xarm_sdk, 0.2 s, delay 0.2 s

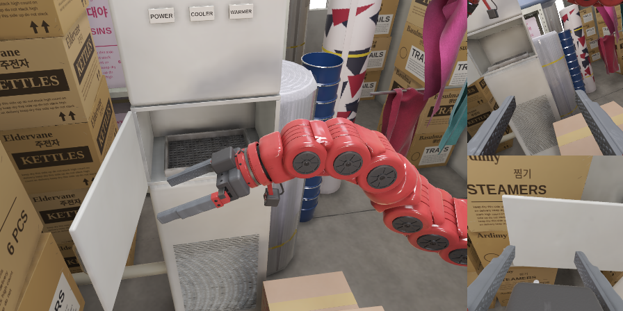R 871 -295 1118, 89 -15 -43, -17 -99 -1, 80. L 646 11 930, -14 -99 -7, -96 15 -24, 80. Camera 825 139 1511, -12 -80 -59, -99 15 -1
right.set_servo_cartesian([870.6, -295.0, 1118.1, -178.3, -64.8, -11.2])
right.set_gripper_position(850)
left.set_servo_cartesian([645.8, 10.6, 930.5, -106.5, -75.6, -172.2])
left.set_gripper_position(850)

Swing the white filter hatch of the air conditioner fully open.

finish()
